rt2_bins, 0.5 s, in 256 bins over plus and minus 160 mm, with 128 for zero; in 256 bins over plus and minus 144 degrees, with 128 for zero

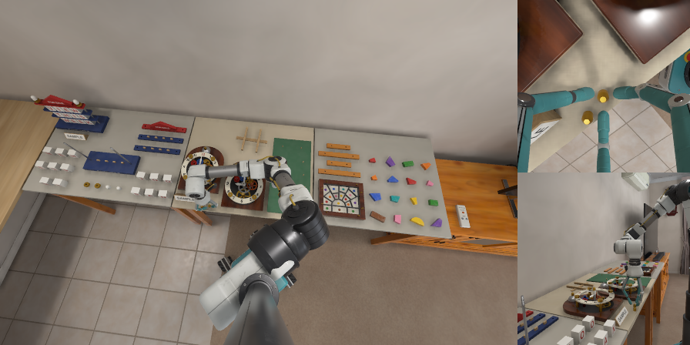R 435 -18 26, 0 0 -100, -90 44 0, 28, tips 0 -20 199, 18 10 199, -18 10 199. Base. Head -39 67. Camera 21 -43 1228, 30 -24 -92, -62 -78 0

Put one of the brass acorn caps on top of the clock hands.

0 127 128 121 128 128 128 216 128 128 128 127 128 128 129 128 128 128 128 128 128 128
